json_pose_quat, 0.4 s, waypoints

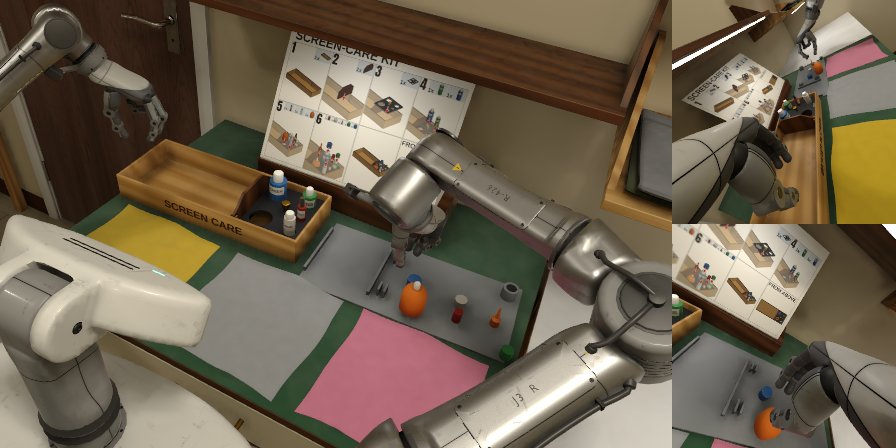R 600 -177 141, 0 1 -100, 97 -24 0, 28, tips 15 29 134, 26 72 135, 7 73 135, -11 43 71. L 621 411 190, -1 -1 -100, -50 86 0, 35, tips 14 -25 134, 25 -76 135, 7 -76 135, -11 -43 71. Base. Camera -114 -281 800, 72 24 -65, 39 -92 9
{"right": {"position": [0.600, -0.177, 0.141], "rotation": [0.001, -0.788, -0.616, -0.004], "gripper": 0.028, "thumb": [0.015, 0.029, 0.134], "index": [0.026, 0.072, 0.135], "middle": [0.007, 0.073, 0.135], "ring": [-0.011, 0.043, 0.071]}, "left": {"position": [0.621, 0.411, 0.190], "rotation": [0.004, 0.261, -0.965, 0.002], "gripper": 0.035, "thumb": [0.014, -0.025, 0.134], "index": [0.025, -0.076, 0.135], "middle": [0.007, -0.076, 0.135], "ring": [-0.011, -0.043, 0.071]}, "base": [0.000, 0.000, 0.000]}

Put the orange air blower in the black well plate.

{"right": {"position": [0.593, -0.209, 0.116], "rotation": [0.000, -0.767, -0.642, -0.001], "index": [0.026, 0.073, 0.136]}, "left": {"rotation": [0.003, 0.261, -0.965, 0.001], "index": [0.026, -0.076, 0.136]}}
